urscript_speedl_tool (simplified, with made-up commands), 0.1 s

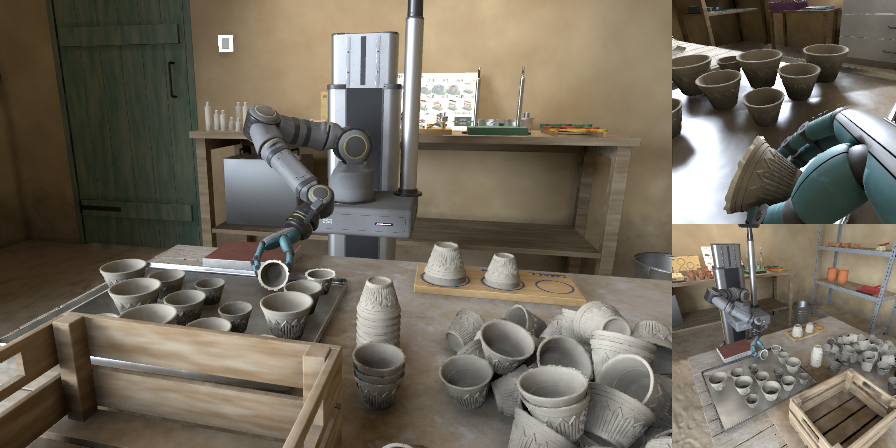R -130 341 916, 6 68 -73, -100 1 -7, 39, tips 12 12 104, 18 65 106, 3 62 105. Base. Camera 379, 0 25 97, 100 0 0

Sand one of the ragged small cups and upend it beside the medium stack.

speedl(in_tool([-0.034, -0.004, -0.143, 0.35, -1.25, -0.45]), a=5)
rq_move(180)
set_thumb([0.000, 0.000, 0.000])
set_index([0.000, 0.000, 0.000])
set_middle([0.000, 0.000, 0.000])
set_base([0.000, 0.000, 0.00])
